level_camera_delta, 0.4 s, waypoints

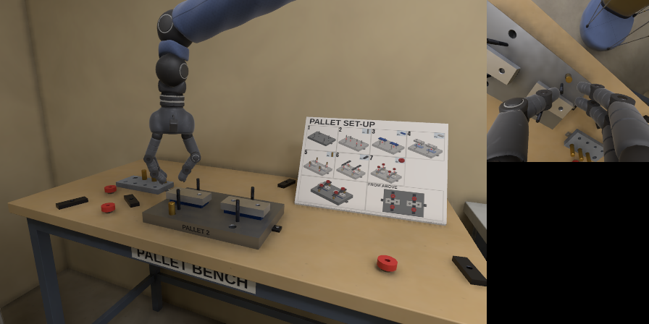R -185 239 751, -5 100 0, -98 -5 -20, 29, tips 0 -26 177, 15 26 178, -15 25 178. Base. Camera 1239, 0 26 97, 100 -1 0

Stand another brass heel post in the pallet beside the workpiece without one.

R459465574498502500499t500499500i500500500m500500500 B500500500
